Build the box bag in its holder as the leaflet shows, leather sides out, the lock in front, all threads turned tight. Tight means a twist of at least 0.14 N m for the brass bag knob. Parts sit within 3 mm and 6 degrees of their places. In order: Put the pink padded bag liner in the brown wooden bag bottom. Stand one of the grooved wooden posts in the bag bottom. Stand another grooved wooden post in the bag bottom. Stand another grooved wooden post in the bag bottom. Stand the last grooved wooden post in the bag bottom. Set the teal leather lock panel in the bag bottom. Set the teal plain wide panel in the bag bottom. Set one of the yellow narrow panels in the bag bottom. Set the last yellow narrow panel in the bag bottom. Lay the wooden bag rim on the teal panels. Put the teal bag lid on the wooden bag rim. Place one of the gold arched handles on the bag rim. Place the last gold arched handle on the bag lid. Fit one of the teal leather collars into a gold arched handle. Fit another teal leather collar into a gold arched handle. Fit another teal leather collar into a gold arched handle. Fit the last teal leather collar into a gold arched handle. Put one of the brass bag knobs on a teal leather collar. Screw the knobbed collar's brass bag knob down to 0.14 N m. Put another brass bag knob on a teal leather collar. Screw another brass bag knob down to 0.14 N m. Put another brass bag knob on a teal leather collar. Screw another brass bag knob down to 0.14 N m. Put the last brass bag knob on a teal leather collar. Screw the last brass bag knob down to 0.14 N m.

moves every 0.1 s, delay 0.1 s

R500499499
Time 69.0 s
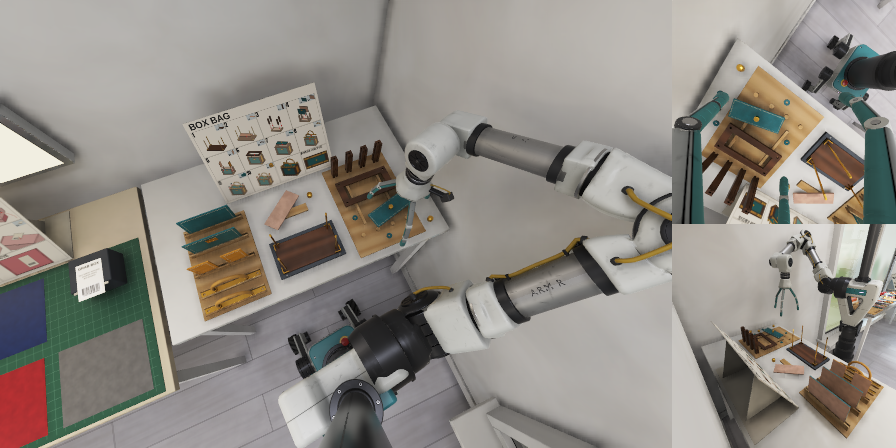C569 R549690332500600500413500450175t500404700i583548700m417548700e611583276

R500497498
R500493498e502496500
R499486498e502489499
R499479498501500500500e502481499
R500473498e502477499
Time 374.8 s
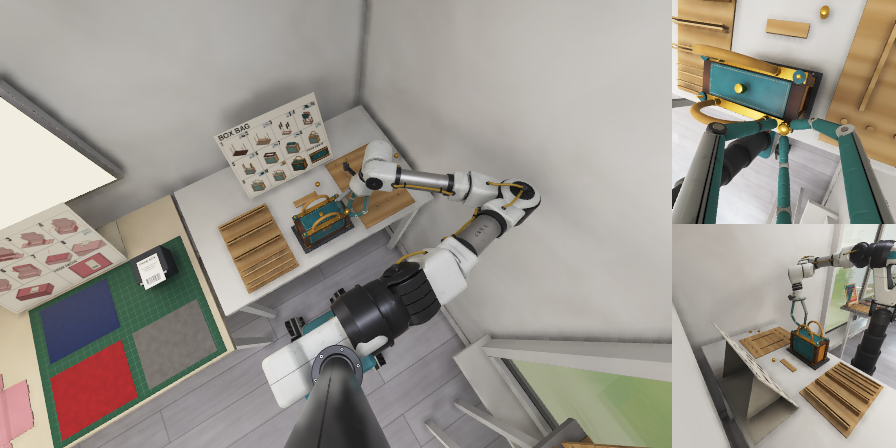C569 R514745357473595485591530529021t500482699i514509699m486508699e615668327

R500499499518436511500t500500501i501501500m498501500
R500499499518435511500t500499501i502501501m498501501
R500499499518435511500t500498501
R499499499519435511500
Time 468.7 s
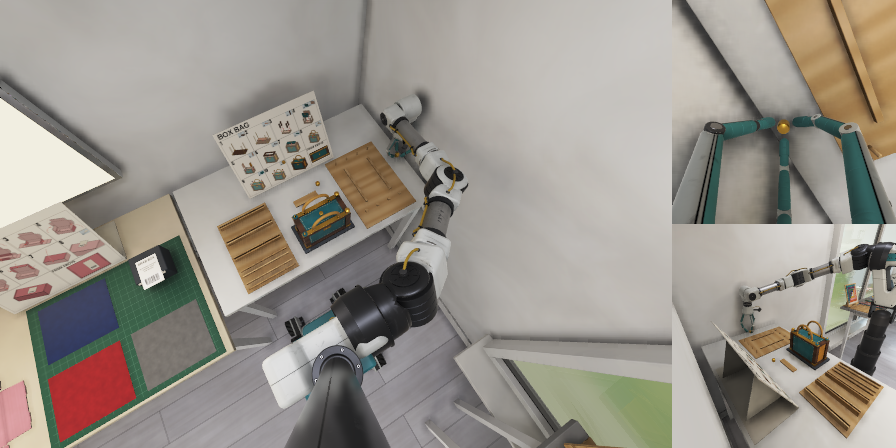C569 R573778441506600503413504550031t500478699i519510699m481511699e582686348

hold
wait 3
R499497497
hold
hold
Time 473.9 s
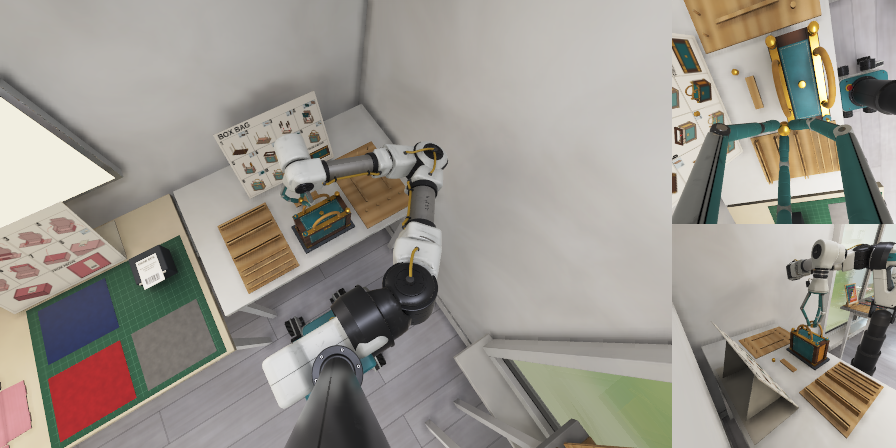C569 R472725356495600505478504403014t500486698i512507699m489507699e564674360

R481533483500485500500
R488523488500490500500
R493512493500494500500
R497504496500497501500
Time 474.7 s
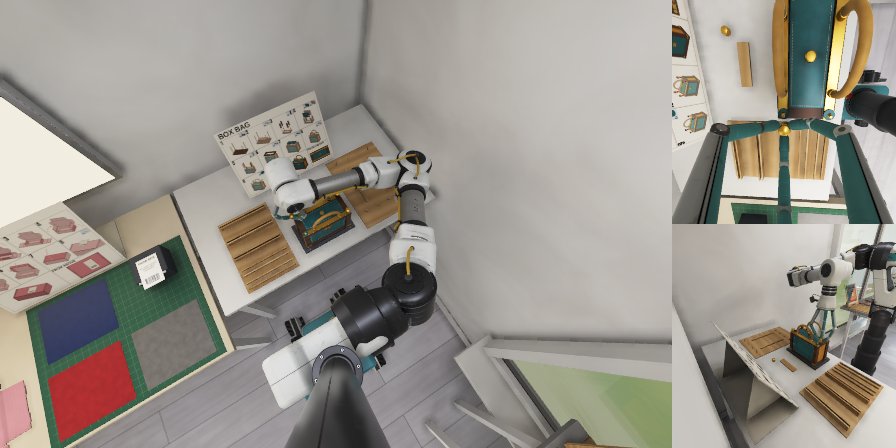C569 R464737349494600503500503400014t500486698i512507699m489507699e557681359

hold
R500500499
R500500500
hold
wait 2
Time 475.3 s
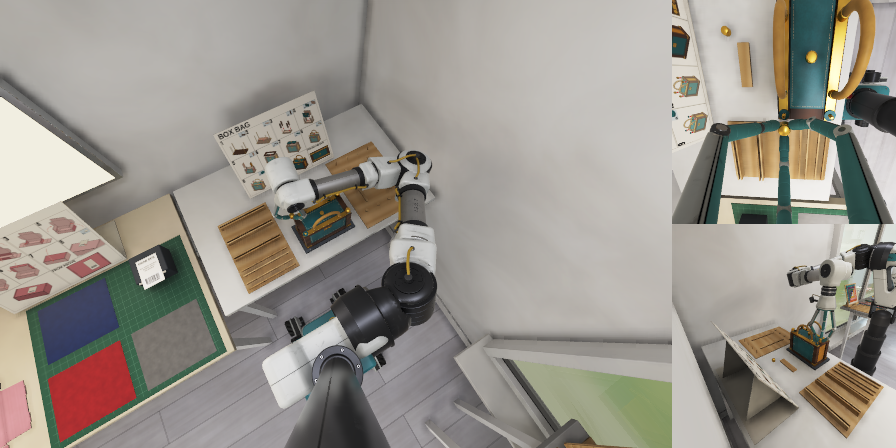C569 R464738350494600503500503400014t500486698i512507699m489507699e558681359

R503499501500500497500
R505499504500500495500
R505502505500500495500
R503504503500500496500
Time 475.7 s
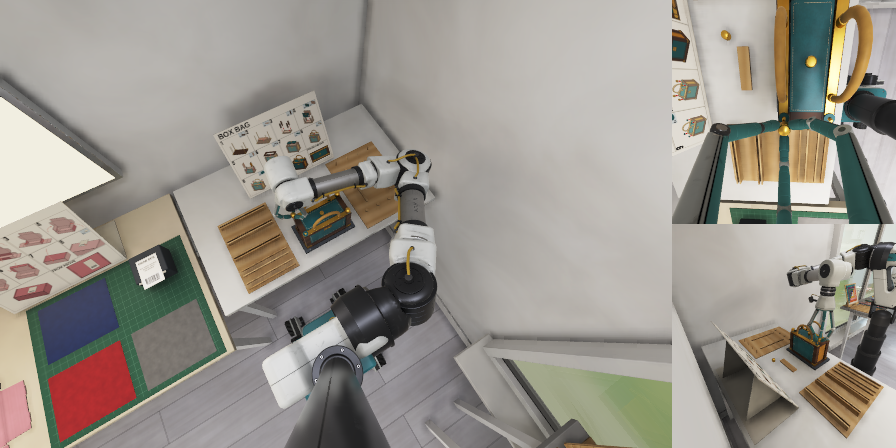C569 R465738351497600503500503400014t500486698i512507699m489507699e557681359

R502504501
hold
Rt500508498i486493494
hold
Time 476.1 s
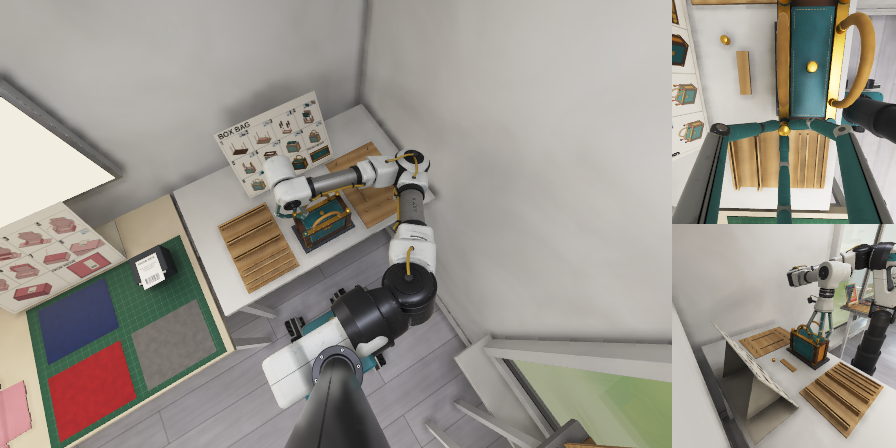C569 R466739352500600503500503400014t500486698i512507699m489507699e556681359

hold
hold
R500499499
R500501499500500501500
R500503499i488493495m512495496
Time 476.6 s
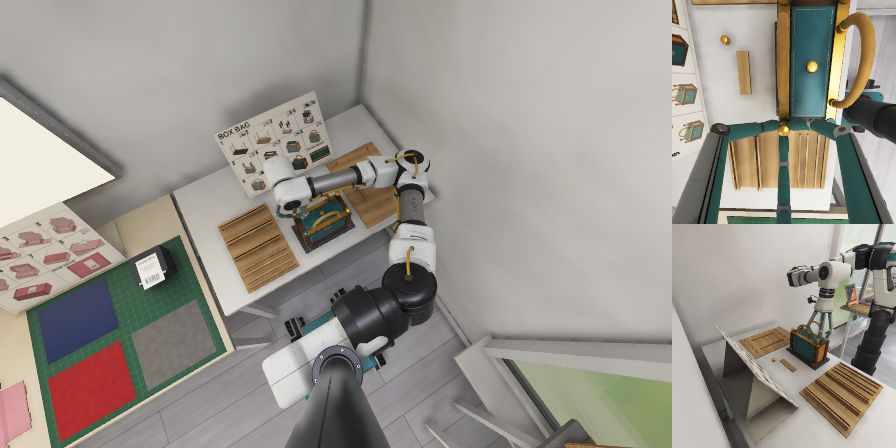C569 R466739352500600503500503400014t500486699i511507698m488507699e556681359

R500505498
R500506498
R500507498
R499506499
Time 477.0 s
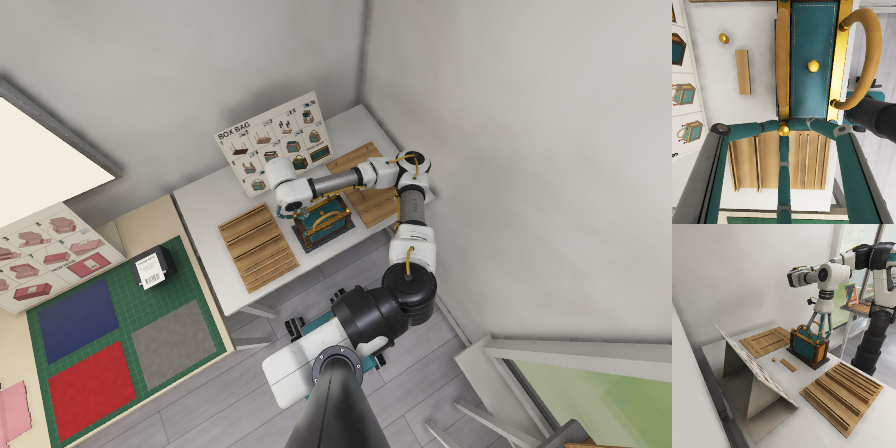C569 R466741352499600503500503400014t500486699i511507698m488507699e557681359

hold
R500499498
hold
hold
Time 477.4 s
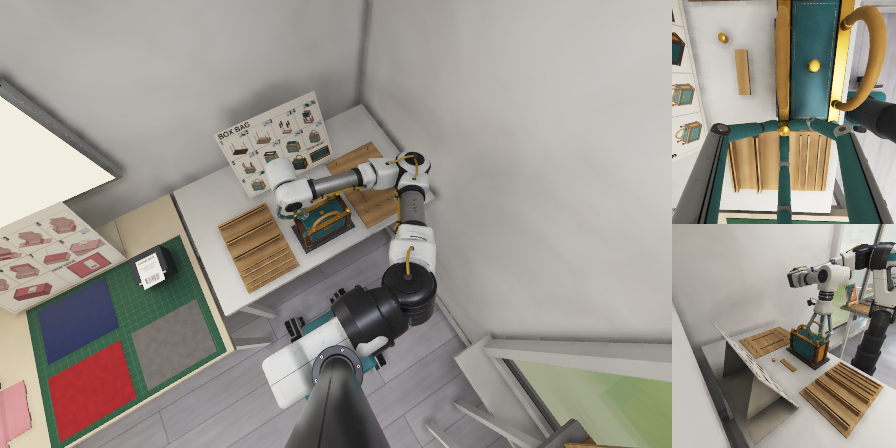C569 R466742352499600503500503400014t500486699i512507698m489507699e557682359

R499499498
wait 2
R498499498502501494500t500506498i490495496m508495497
R496499497504501489500t500502499i497498499m503498499e474491506
R495500496506501485500t500499500i501500500m500501500e462482510
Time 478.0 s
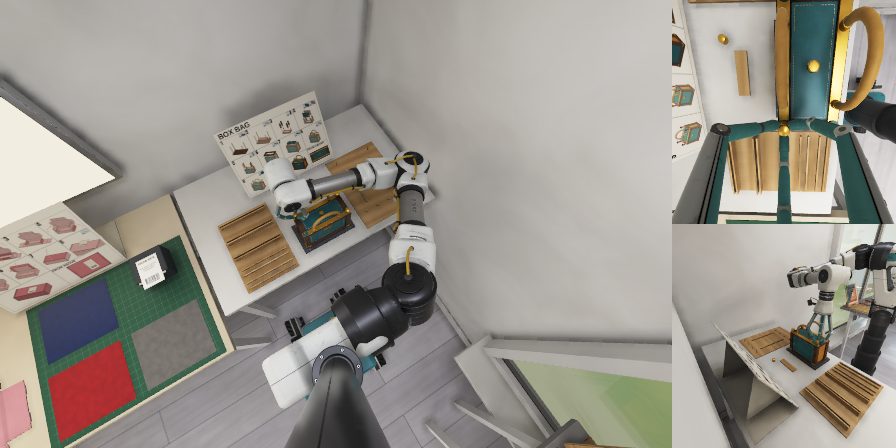C569 R466742352501600503499503400015t500486699i512507698m488507699e556682359

R494500496508500484500t500499500i501501500m499501500e460474510
R495500496508500484500t500499500i501501500m498501500e458472509
R495499496507497484500t500498500i501502500m498501500e459468507
R496499497501478486500m498501500e468453507
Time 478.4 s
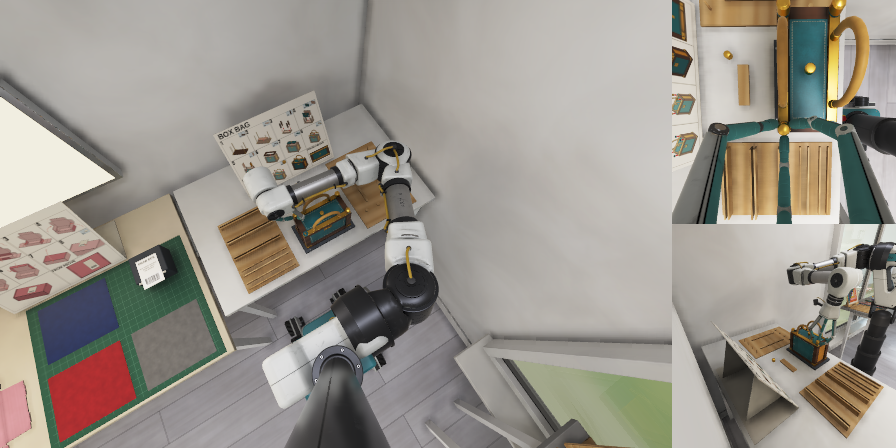C569 R466742351519597511501512401020t500483699i514508699m487508699e543675362

R498499498492457488500e480445506
R500498499485441489500
R502499499482435489500i500499500
R501499499481433489500e500488501
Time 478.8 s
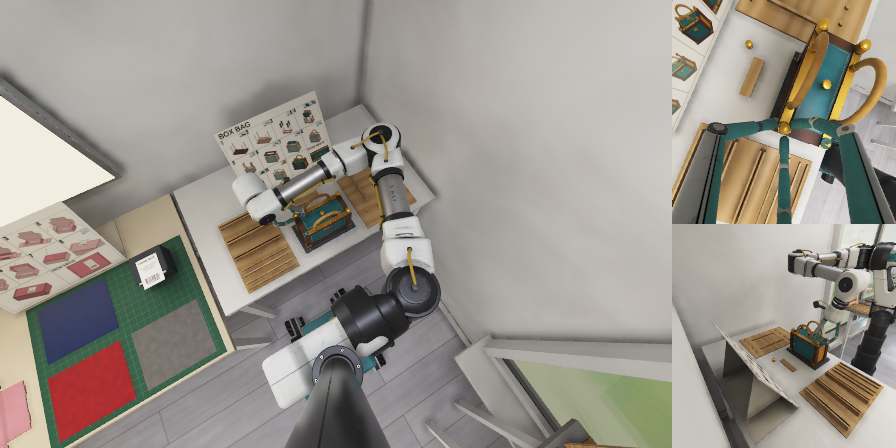C569 R466742351527595515547501412022t500482699i515509699m485509699e534659364

R500499499481433489500
R499499499481432489500t500499500i501500500m499501500
R499498499482436490500i501501500m498501500
R500499498487454493500
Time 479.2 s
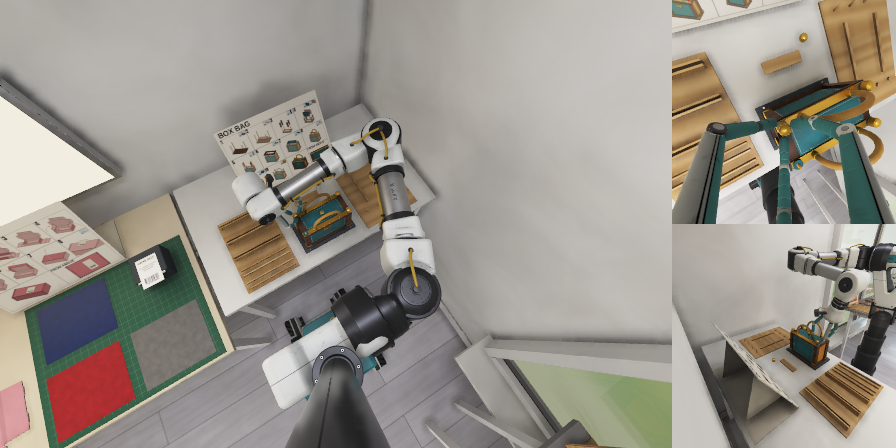C569 R467741351527595515593478472023t500482699i515509699m485510699e533655364

R500499498493475496500i501501501
hold
Rt500499500
Rm500500501
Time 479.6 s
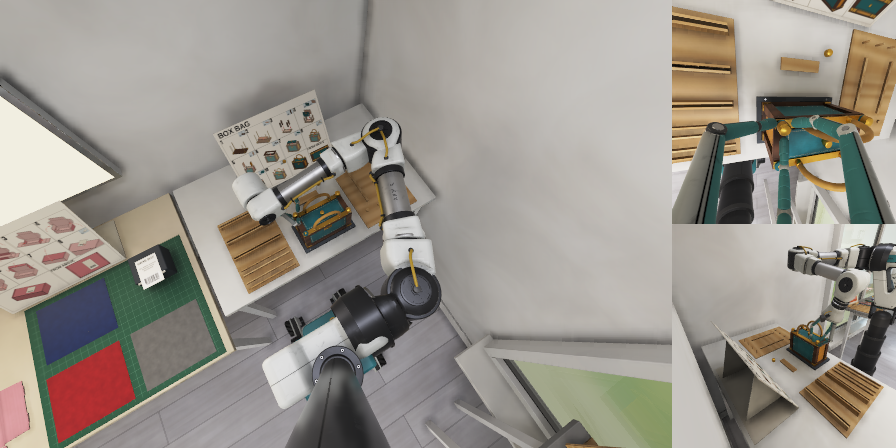C569 R467741351527595516596472504026t500481699i517510700m483510699e533655364

hold
R500498499t500504501i495497500m503497501
Rm505497500
Rt500505500i495497500m505497500
Rt500502499i498499499m502499499
R500499499503511502500t500506498i493496497m506496497
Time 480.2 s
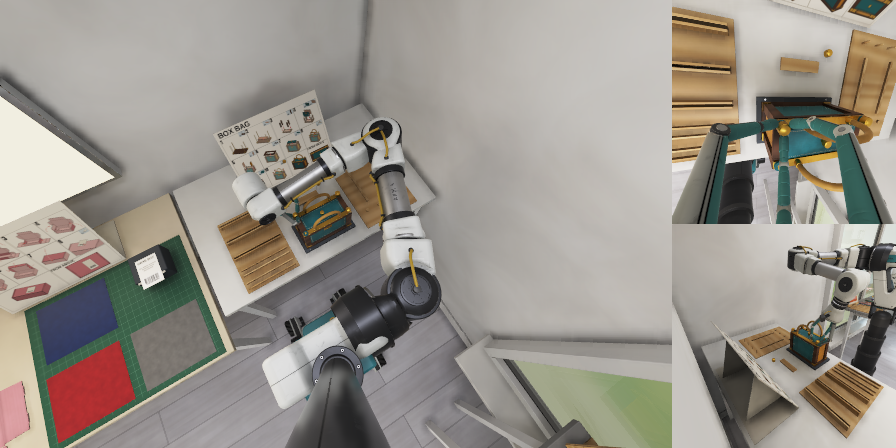C569 R467741351527595516596472504018t500484700i513508700m487507700e533654364

R500499499509531505500
R500499499514550508500
R500498498517561510500i493497498
R500499498518565510500e503504500
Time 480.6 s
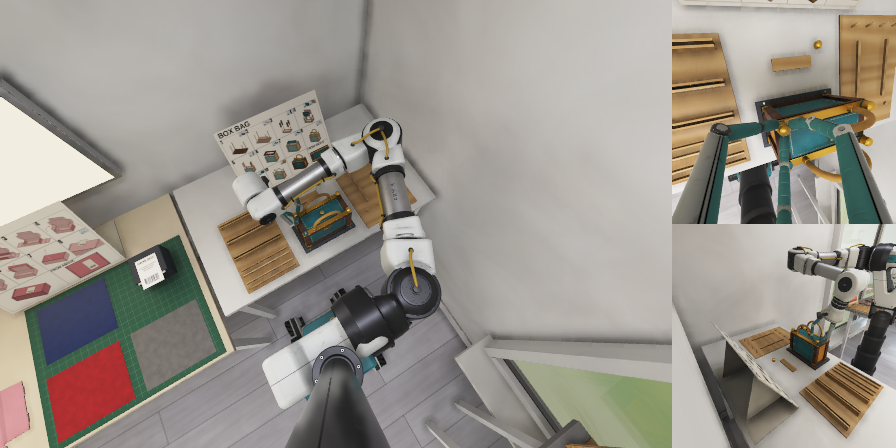C569 R467741351527595515594477476016t500485699i513506699m488508699e534655364

R500499498519566510500i492499498
R499499498519566510500
R499499498519566510500
R499499499519566511500i492501498m504494499
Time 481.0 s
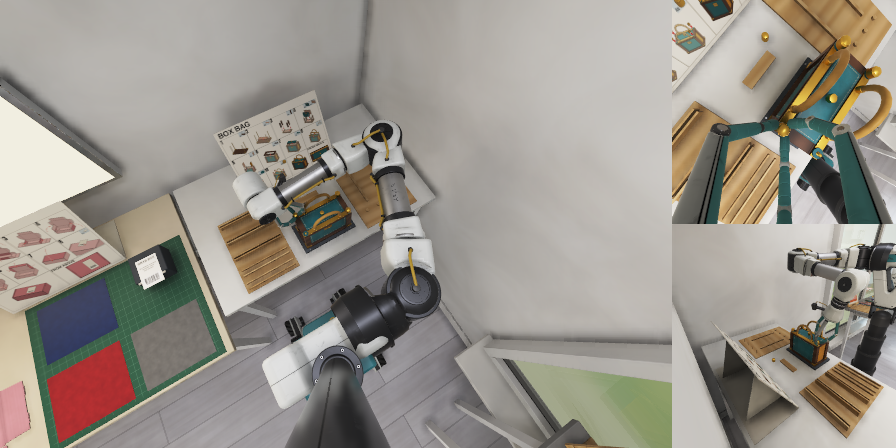C569 R467741351527595515553498415015t500485699i513505699m489508699e534657364

R499499499519566511500e504505500
R499499499519566511500
R499499499519566511500i491500498m505493498
R499500499518566510500t500506498i490499497m507492497e501492501
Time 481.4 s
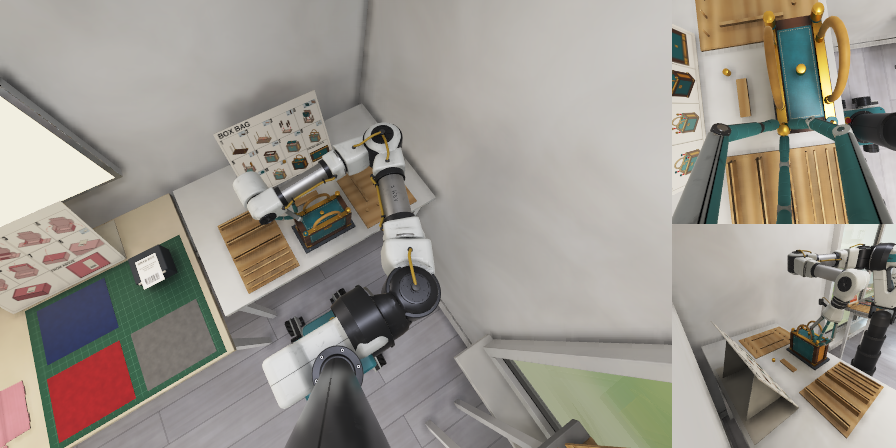C569 R467741351527595515479521404016t500485699i512506699m488508699e535659364

R500500499518566510500t500507498i490499497m508492497
R500499499518566510500m508493497e501491501
R500499499519566510500
R500499499519566511500
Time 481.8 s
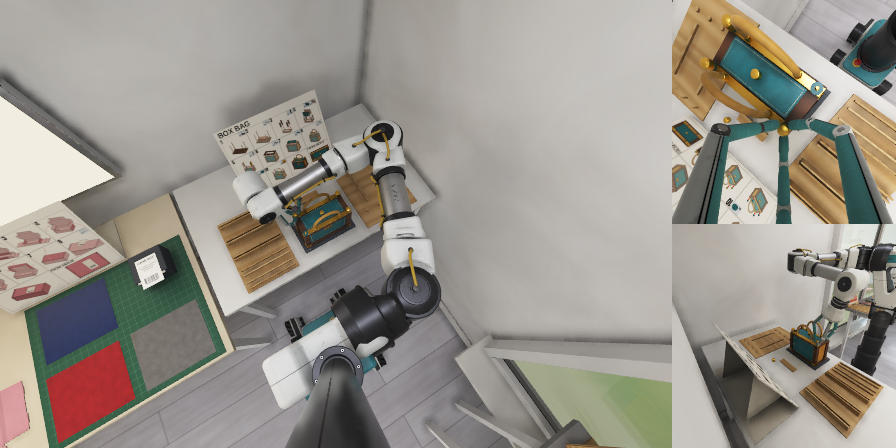C569 R467740351527595515418530451015t500486699i511507699m487507699e535657364

R499500499519566511500
R500500499519566511500e503506500
R500500500519566510500
R500499500519566510500e501498500
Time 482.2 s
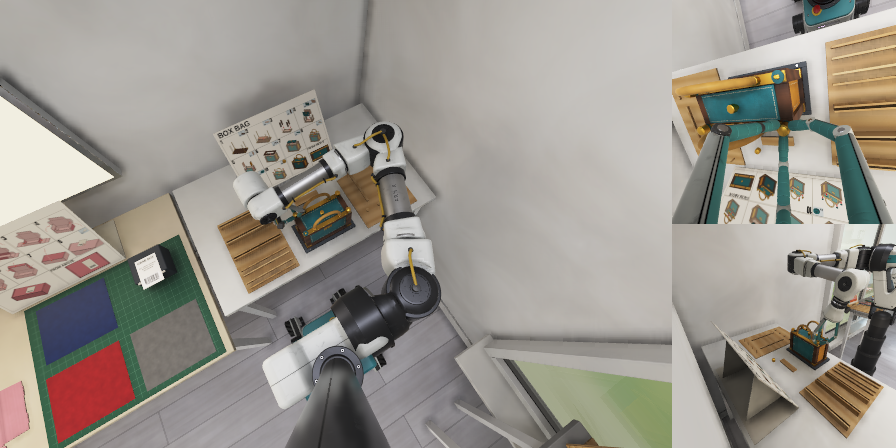C569 R467740351526595515406521527015t500486699i510507698m487507700e535659364

R500499500519566510500e500490500
R500499499519566511500t500505498i492498498m510494496
R501500499519566511500m512495495e501496500
R501500499519566511500
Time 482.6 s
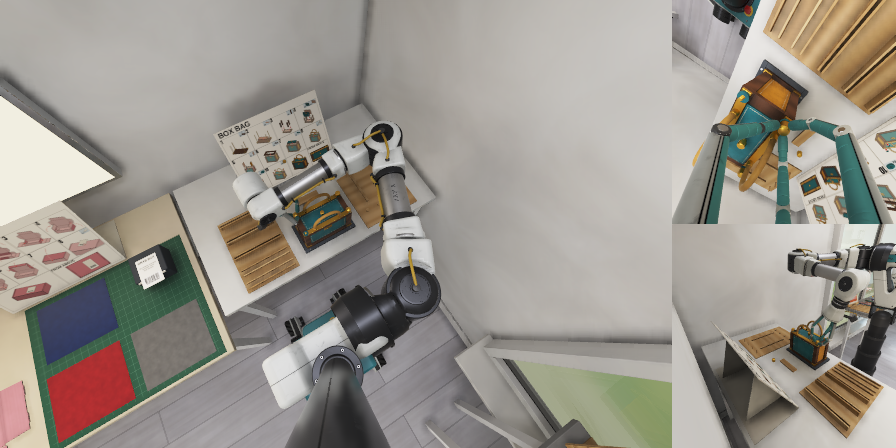C569 R467741351526595516451500587015t500487699i511507699m486506700e534658364

R500500499518566511500m510495497
R500500499518566510500
R500500499518566510500e501506500
R500500499516554508500
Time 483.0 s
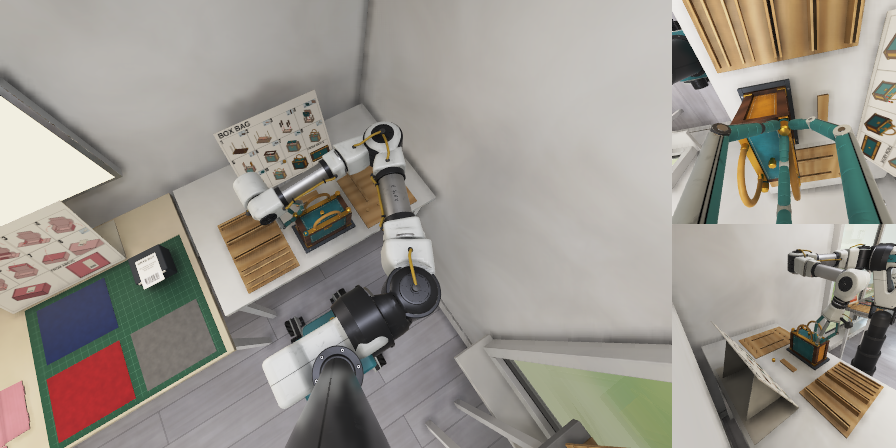C569 R467741351526595515525478594015t500487698i512507699m488508700e535659364

R500500499510534505500t500503500i489499497m509493496
hold
R501500499502505501500
hold
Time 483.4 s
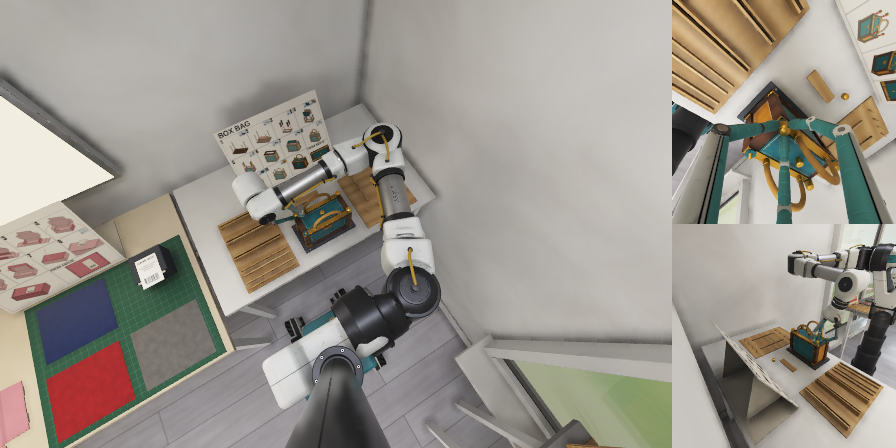C569 R467740351527595515567470568015t500487699i512507699m488508699e535659364

hold
hold
R500500499499496499500t500503499i492499498m507495498
R500500499498493499500t500501499i497500499m502498499
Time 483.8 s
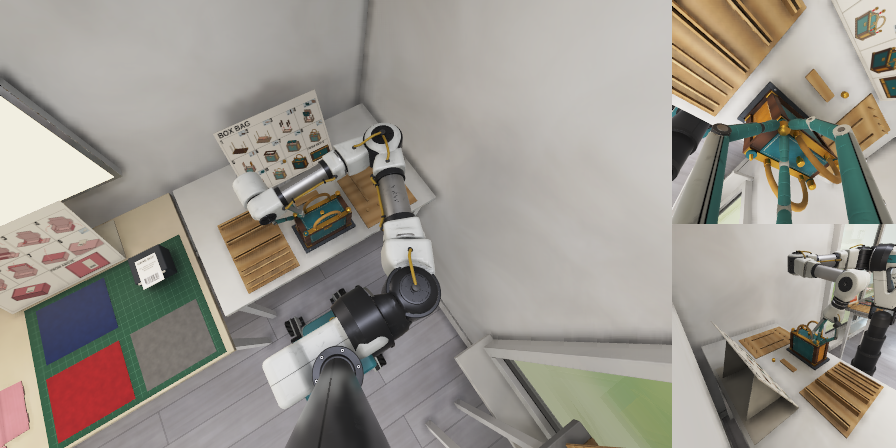C569 R467740351527595516568470567015t500486699i512507700m488507699e535659364

R500500499497490498500t500499500i501500500m499500500
R500499498496487498500t500499500i501501500m499501500
R500499498492471495500t500498500i502501500m499501500
R500499498487453493500t500498500i502502500m498501500
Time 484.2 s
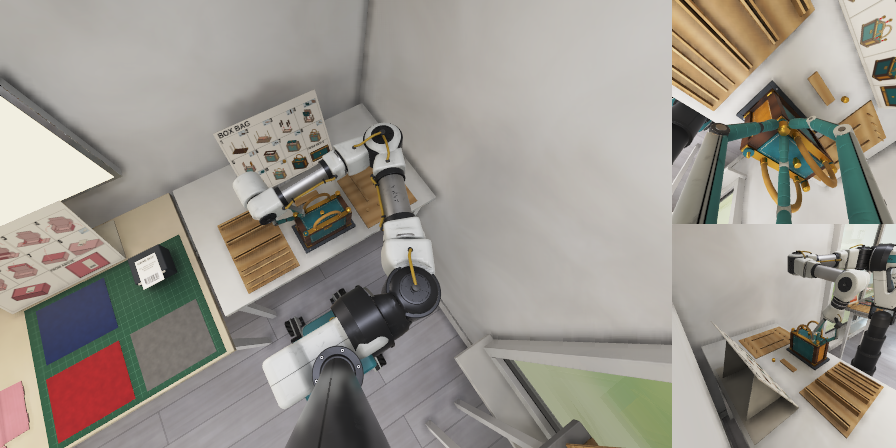C569 R467741351527595515561471574018t500484699i514507700m486508700e535659364

R500499499484440490500t500497500i503502500m498502500e501493500
R500499499482434489500m498501500
R499498499482433489500
R499499498481432489500m499500500
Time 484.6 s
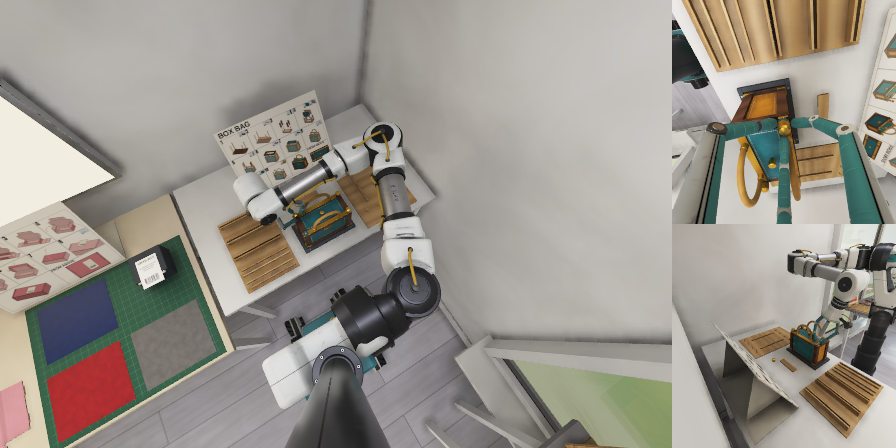C569 R467741351527595516506482598025t500481699i517510700m484510700e535659364

R499499499481432489500e501493501
R500499499481432489500
R500499498481432489500
R500498498481432489500
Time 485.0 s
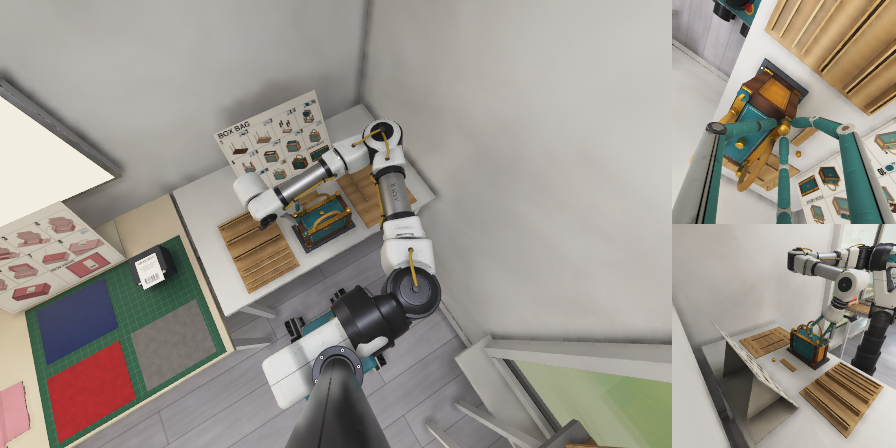C569 R467741351526595516433506574026t500481699i517510700m483510700e534656364

R500499498481432489500e500494500
R499499499481432489500
R499499499481432489500
R499499499481433489500
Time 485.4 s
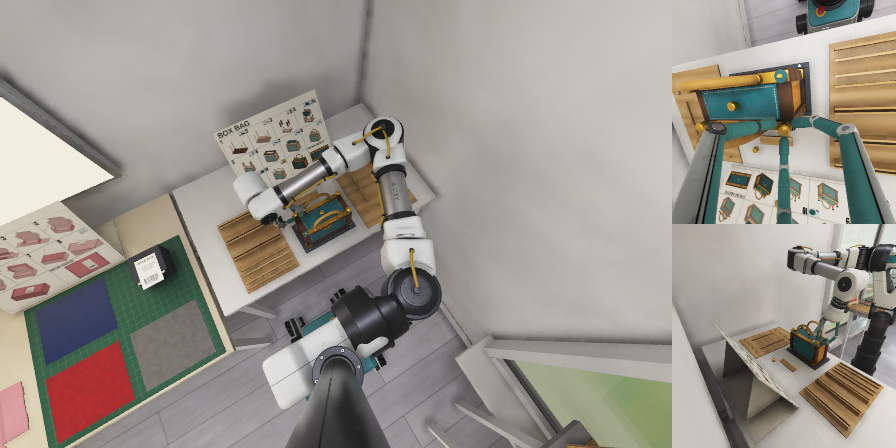C569 R467740351526595515403526503026t500481699i517510700m483510700e534653364

R500499499481433489500e499495500
R500499499482432489500
R500499499482432489500
R499498498481432489500e499495499
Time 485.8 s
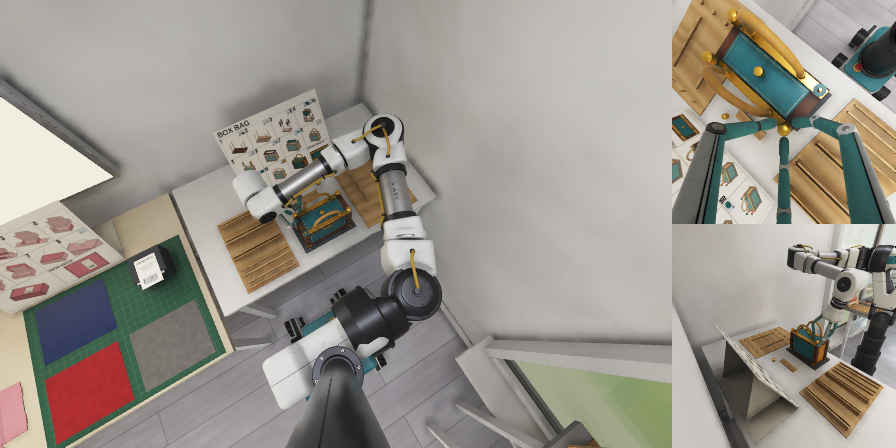C569 R467739351526595515435529430026t500481699i517510700m483510700e534650364

R499499498481432489500
R499499498481432489500
R500501498481432489500
R500499499482432489500e500496500
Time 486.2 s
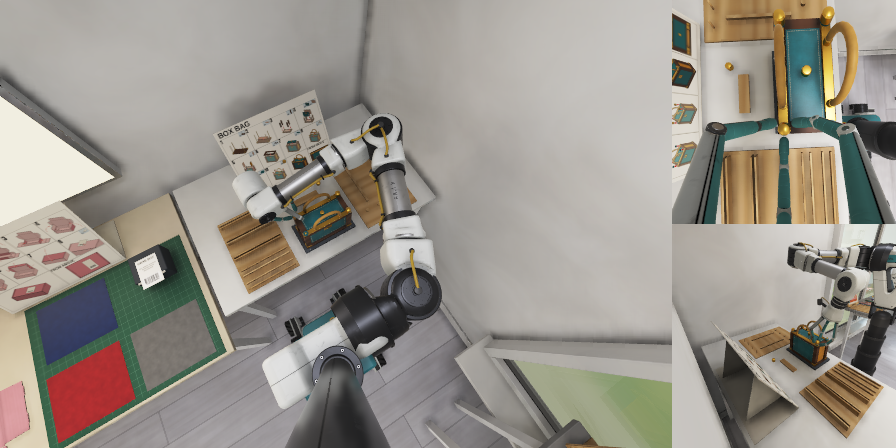C569 R467741351527595515507513401026t500481699i517510700m483510700e533651364

R500498499482432489500
R500498498481432489500
R500499498481432489500
R500499499481432489500e501496500
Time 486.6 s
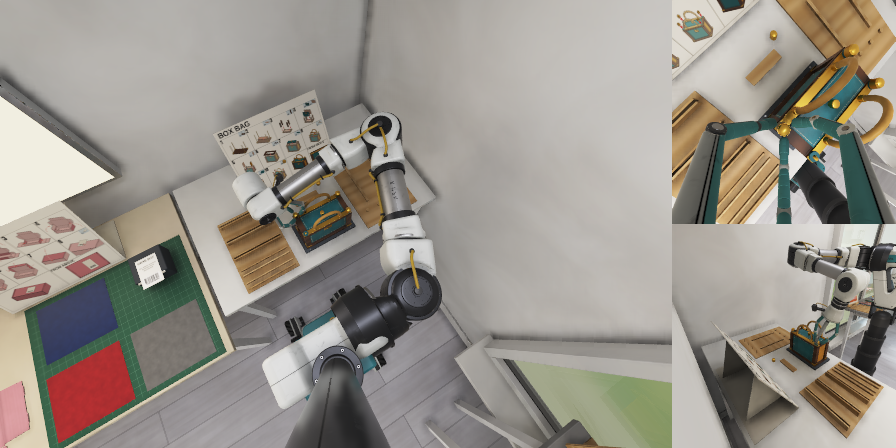C569 R467741351527595515575489435026t500481699i517510700m483510700e533650364

R500499499481432489500
R499498498482436490500
R499498498487454493500
R499499498493475496500
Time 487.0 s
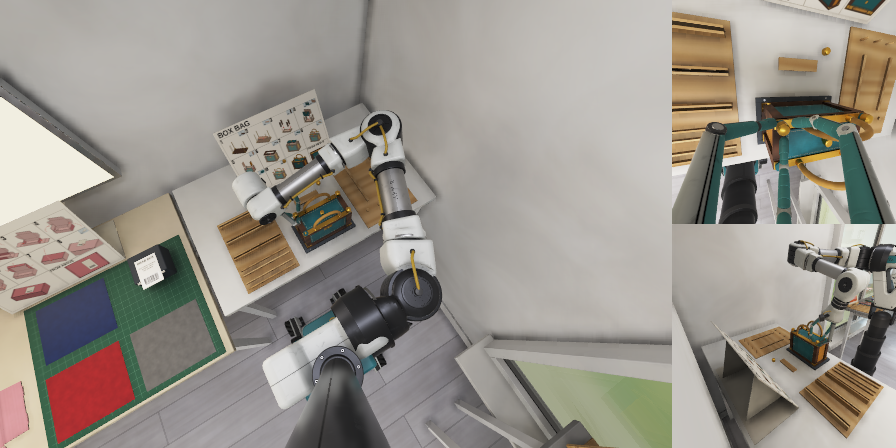C569 R467740351527595516595471510026t500481699i517510700m483510700e532648364

R500499499
hold
hold
hold
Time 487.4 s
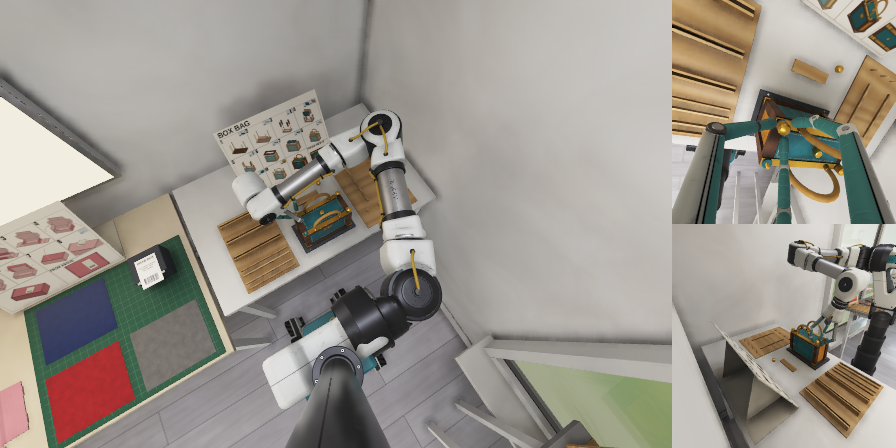C569 R467740351527595516590469532026t500481699i517510700m483510700e532648364

Rt500504501i495497500m505497500
R500500499
Rt500505500i495497500m505497500
Rt500503499i497498499m503498499
Rt500507498i492495497m508496497
Rt500507497i491495496m509495496
hold
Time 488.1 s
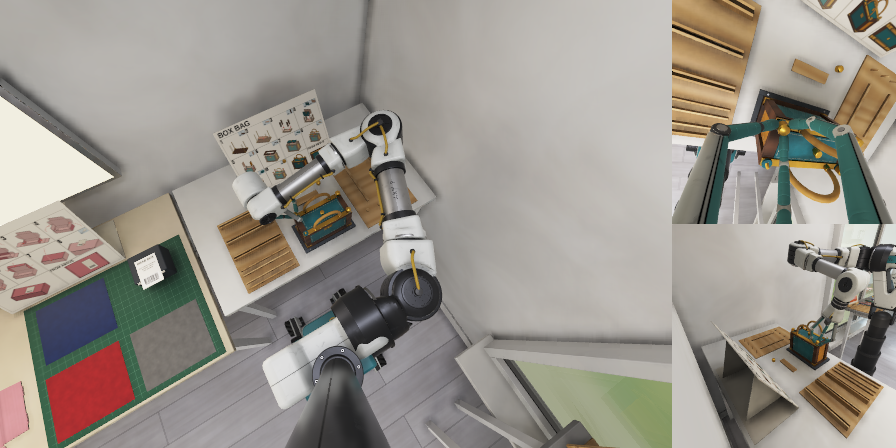C569 R467740351527595515590469532016t500485699i512507699m488507699e533648364

hold
R500499499503511502500
R499499499509531505500e501499500
R499499499514549508500
R499499499517560509500
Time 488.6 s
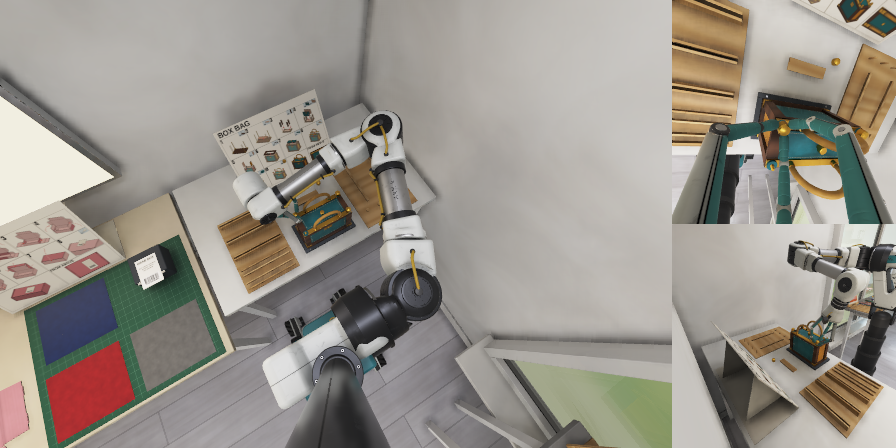C569 R467741351527595515595471513016t500485699i512507699m489507699e533649364

R500499499518563510500
R500499499518564510500t500505499i492497497m505495498e502503500
R500499498519565510500t500503500i493499498m503494499
R500499498519565510500i493501498
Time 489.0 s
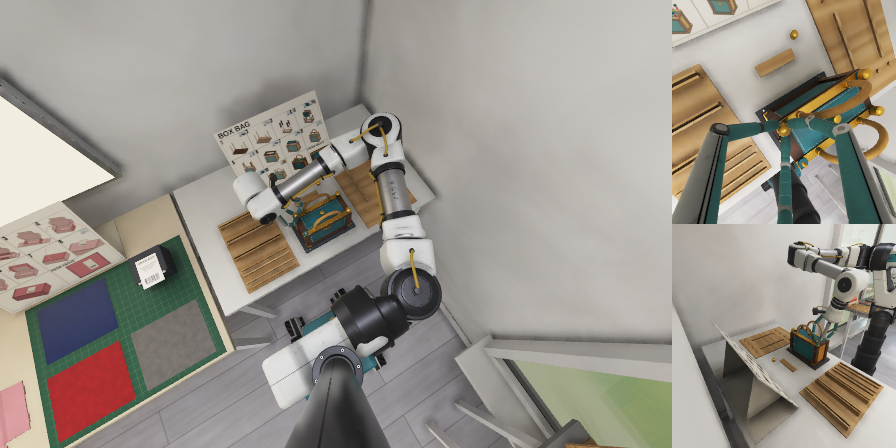C569 R467742351527595515580486442015t500485699i513505699m489509699e533651364

R499500498519565510500t500504499
R499500499518564511500i493501498m503494498e503504501
R500500499518564511500t500505498i492500498m505493498
R500500499518565511500t500506498i490500498m505492498
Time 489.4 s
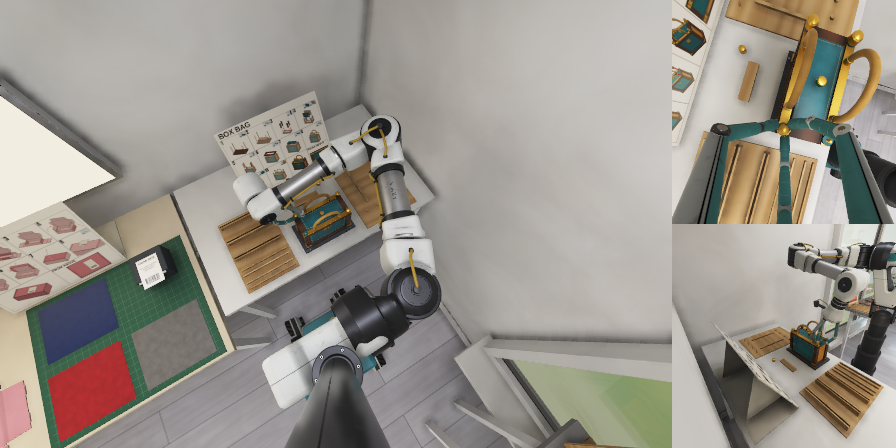C569 R467742351527595515520510402016t500485699i513506699m489508699e533652364

R500498500518565510500i492497498m505492498
R500499499518565510500i494495498
R500499499519565510500i496494498e502503500
R500499499519565510500m506492497
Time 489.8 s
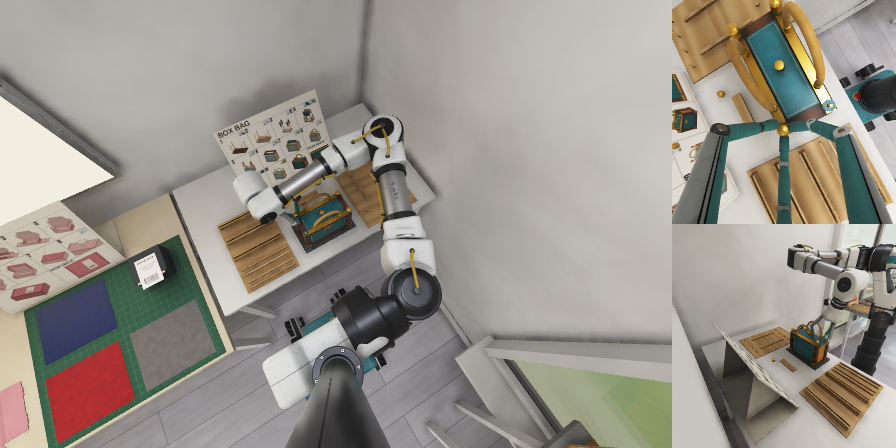C569 R467740351526595514448527419015t500485699i510508699m488507699e534652364

R500499499519565510500
R501500499518565510500
R501500499518565510500e503504500
R501499499518564510500
